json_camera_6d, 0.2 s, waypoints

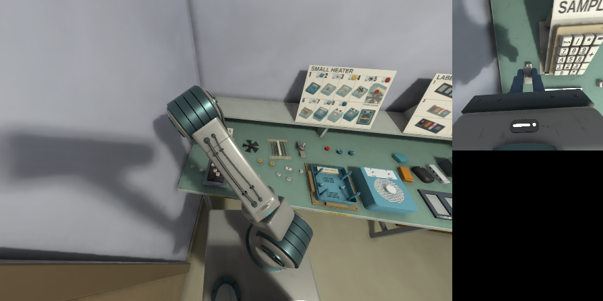R -131 -49 892, 3 34 94, 99 9 -7, 17. Base. Camera 766, 0 -60 -80
{"arm": {"position": [-0.131, -0.049, 0.892], "rotation": [0.107, -0.937, 0.332, 0.994, 0.090, -0.066], "gripper": 0.017}, "base": [0.000, 0.000, 0.000]}

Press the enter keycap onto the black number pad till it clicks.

{"arm": {"position": [-0.093, 0.031, 0.831], "rotation": [0.094, -0.937, 0.336, 0.995, 0.078, -0.062], "gripper": 0.013}, "base": [0.000, 0.000, 0.000]}
